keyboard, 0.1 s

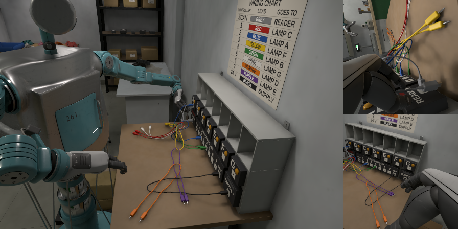R -180 397 430, -6 85 52, 97 -8 24, 96, tips 15 -12 123, 21 106 124, 4 106 125. L 118 583 1199, 71 62 -33, 41 0 91, 6, tips 16 -32 124, 16 -62 125, 7 -44 74. Base. Camera 692, 1 46 89, 100 -3 0

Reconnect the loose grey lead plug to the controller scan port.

L> d2 s1
